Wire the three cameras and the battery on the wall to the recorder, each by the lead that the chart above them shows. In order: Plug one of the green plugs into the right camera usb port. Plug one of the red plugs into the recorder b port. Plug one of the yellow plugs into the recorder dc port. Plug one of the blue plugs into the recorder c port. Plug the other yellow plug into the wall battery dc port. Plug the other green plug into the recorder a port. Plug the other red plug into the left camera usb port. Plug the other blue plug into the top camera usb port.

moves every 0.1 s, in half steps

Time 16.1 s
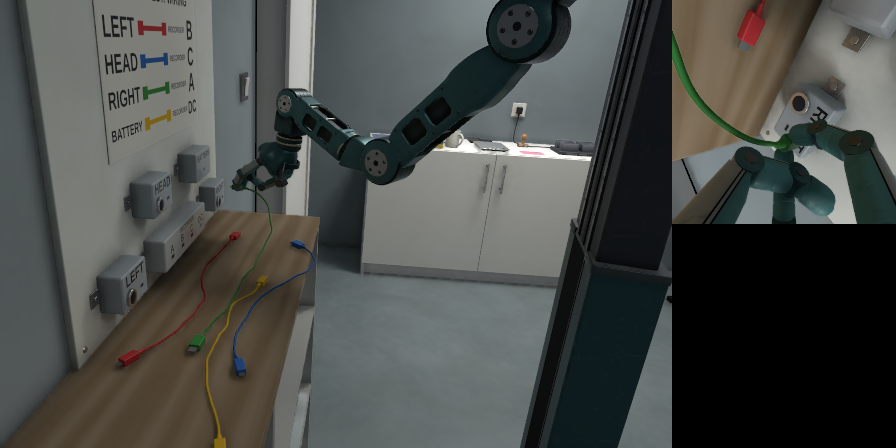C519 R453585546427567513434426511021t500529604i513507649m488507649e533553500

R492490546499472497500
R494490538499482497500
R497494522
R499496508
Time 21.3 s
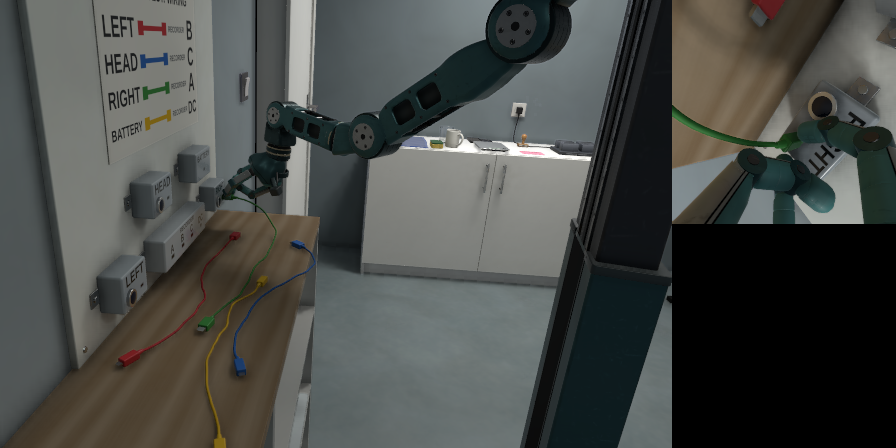C519 R446594552426567504433426503033t500530606i520511647m481511647e527542508

Rt500499498i505503504m495503504
Ri500500504m499500504
Ri499499503m501500503
R499500497i499499502
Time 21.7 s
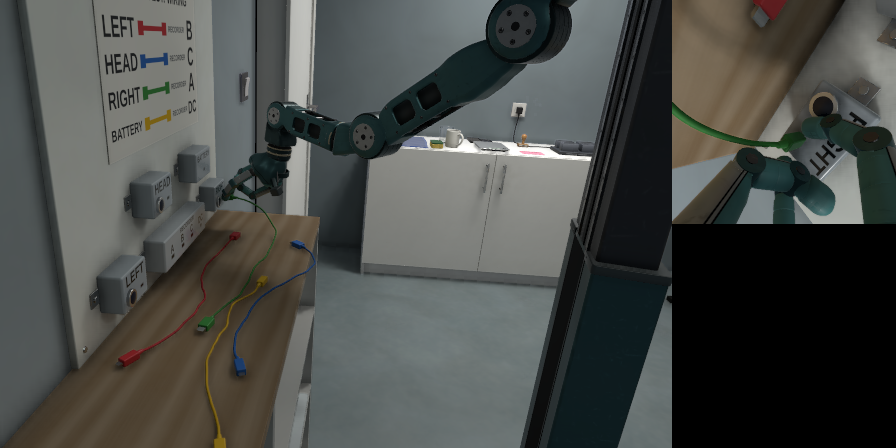C519 R446594553426567504433426503039t500529604i523514651m476514651e527542508

Rm500500501
Rt500500501m500500501
hold
R502498501t500501502
R509490499
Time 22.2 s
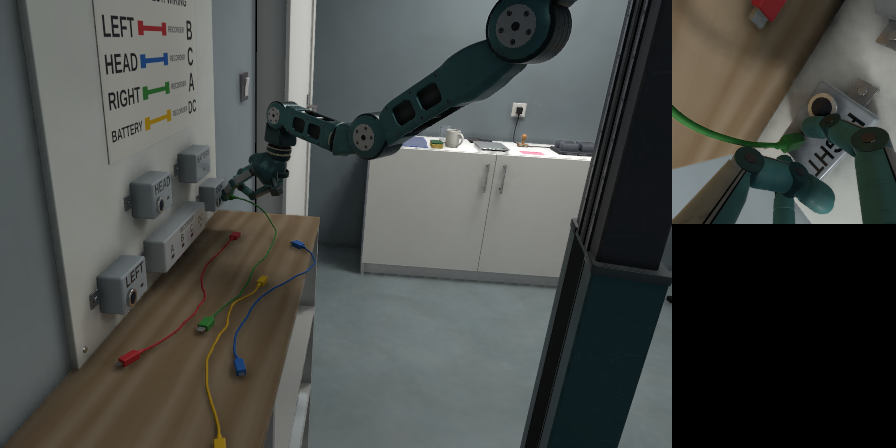C519 R446594552426567504433426503039t500529606i524514652m476514652e527543508

R517482499
R523476499
R524478497
R515486498
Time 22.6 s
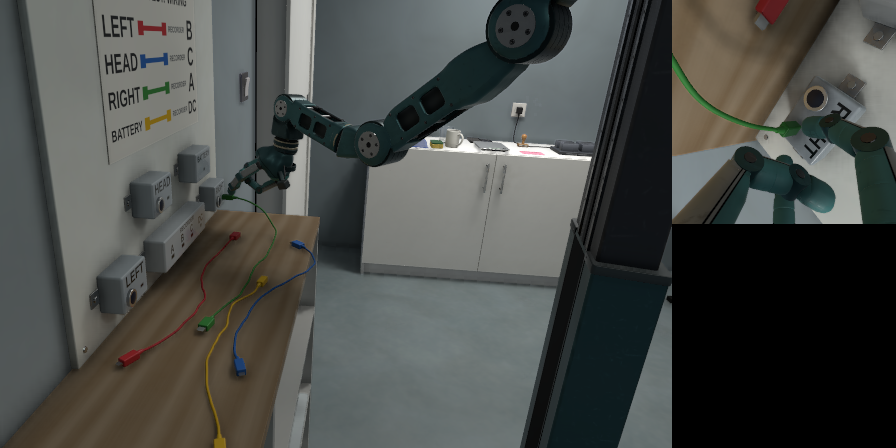C519 R451589552426567504433426503040t500530606i524514652m476514652e530546507

hold
R500500500
hold
R500498500
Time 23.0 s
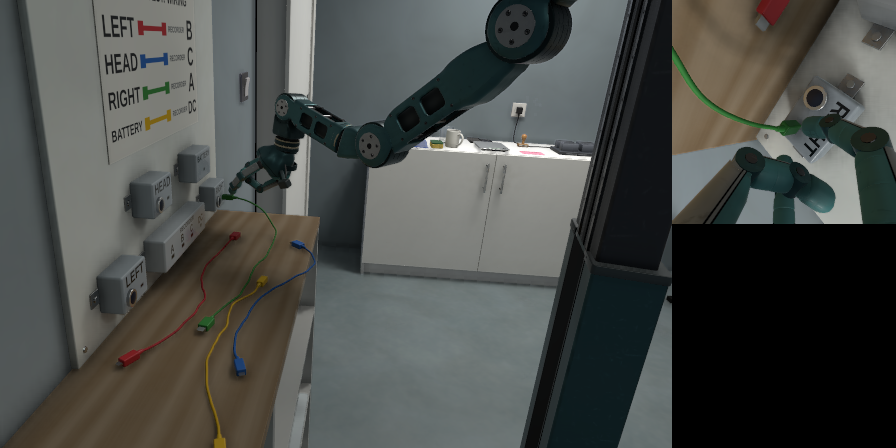C519 R451589552426567504433426503040t500530606i524514652m476514652e530546507

R500488500e500490500
R500472500e500474500
R500458500e500460500
R500454500e500456500
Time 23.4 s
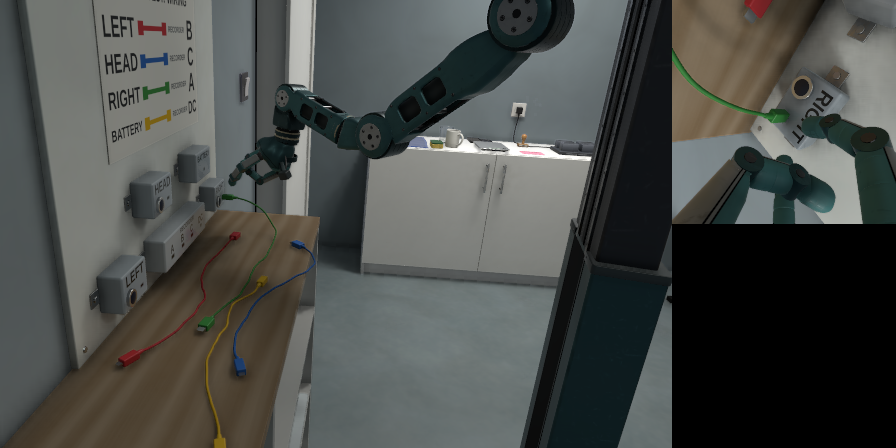C519 R451583552426567504433426503040t500530606i524514652m476514652e530542507

R500460500e500458500
R500476500e503472499
hold
hold
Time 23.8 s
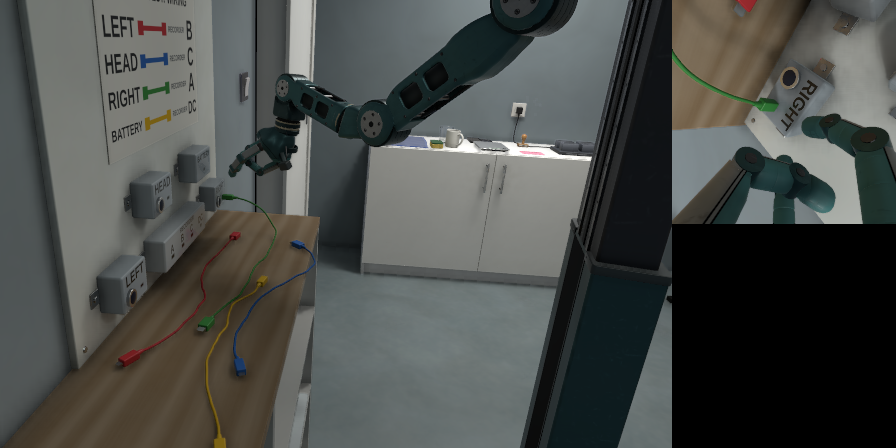C519 R451578552426567504433426503040t500530606i524514652m476514652e530536507

R500500500
hold
hold
R501502477500502500500
R500508454503506499500
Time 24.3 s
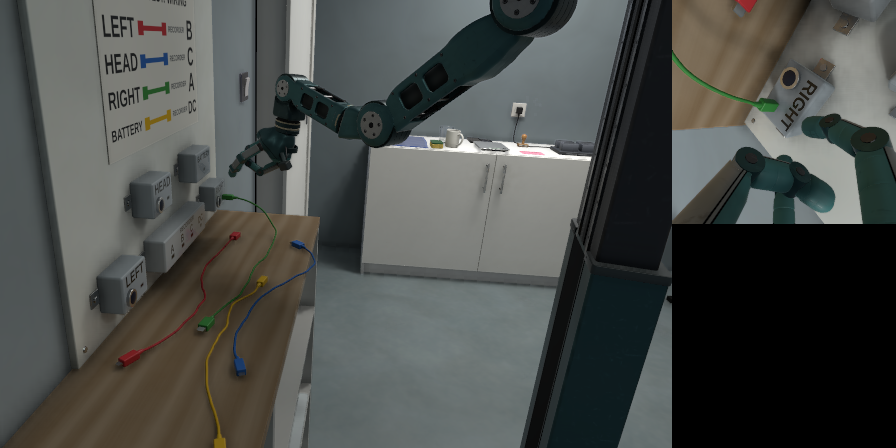C519 R451578551426567505433426503040t500530606i524514652m476514652e531537506

R498512439505516497500
R497510436508528494500
R497508436510534495500
R497508436510534495500
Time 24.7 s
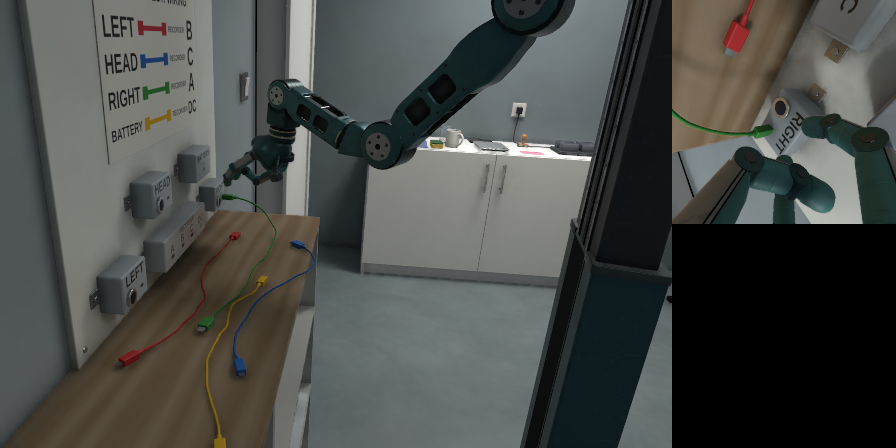C519 R451581538430569520432428511040t500530606i524514652m476514652e532545494

R500510439510534495500
R502510442510534495500
R504512440508536494500
R502512440506536494500
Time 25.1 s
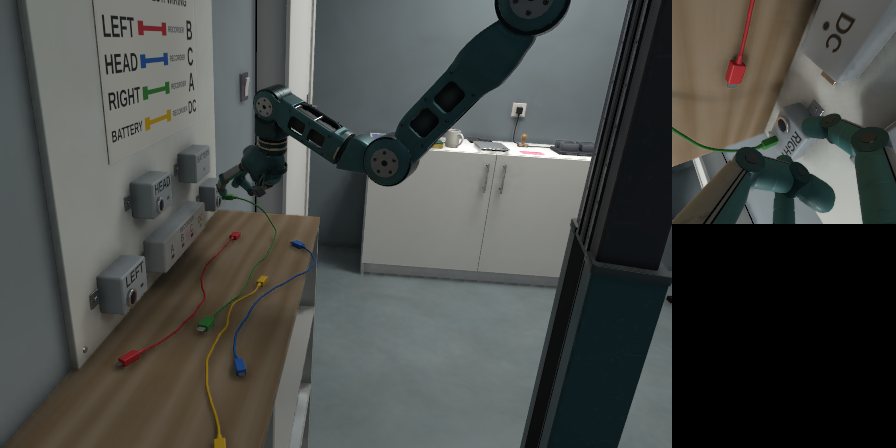C519 R452583527441569541433429523040t500530606i524514652m476514652e532549483

R500512439505534491500
R498516441505534491500
R497522444503534490500
R497530451504534489500
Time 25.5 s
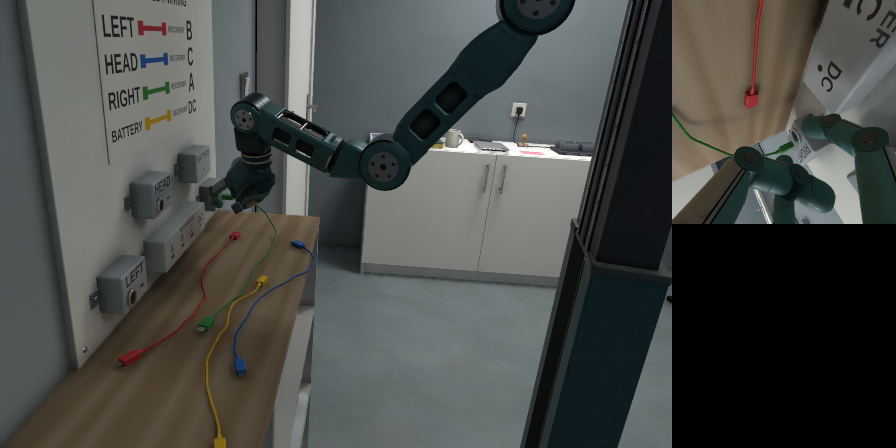C519 R452586515457570556436432536040t500530606i524514652m476514652e528548475

R493538462502534486500
R489544474500532485500
R490544484499524489500
R492538493499514491500
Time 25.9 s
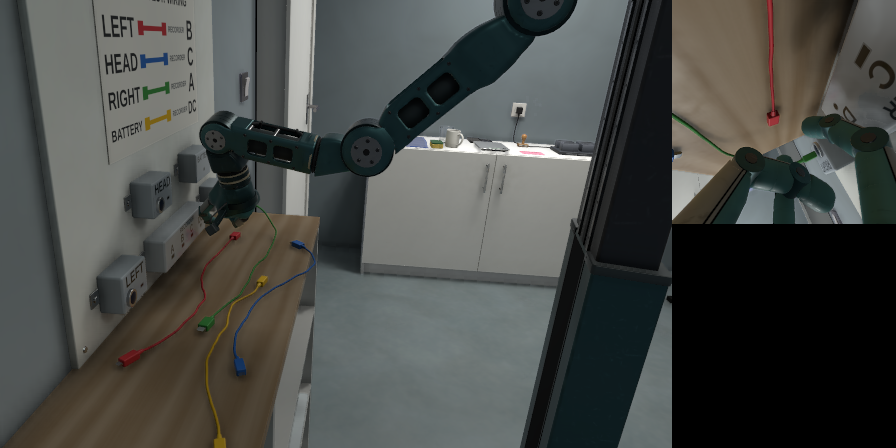C519 R451595509477572565440437549040t500530606i524514652m476514652e519541472

R496524499499506496500
hold
hold
hold
